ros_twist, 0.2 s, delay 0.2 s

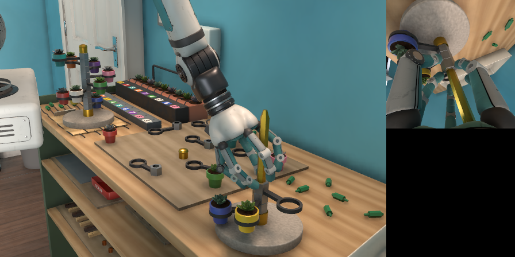R 562 -135 126, 37 -39 -84, 58 -61 54, 62, tips 0 -39 146, 23 -5 151, 23 31 146, -22 31 147, -22 -5 151. Camera 160 -844 504, 33 89 -33, 94 -35 0

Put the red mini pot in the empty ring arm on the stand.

twist: {linear: {x: -0.142, y: 0.178, z: 0.160}, angular: {x: 0.00, y: 0.00, z: 0.00}}
gripper: {position: 0.060}
thumb: {thumb_x: 0.000, thumb_y: 0.008, thumb_z: 0.000}
index: {index_x: 0.029, index_y: -0.013, index_z: -0.009}
middle: {middle_x: -0.006, middle_y: -0.010, middle_z: 0.000}
ring: {ring_x: 0.006, ring_y: -0.002, ring_z: 0.000}
little: {little_x: -0.026, little_y: -0.013, little_z: -0.010}
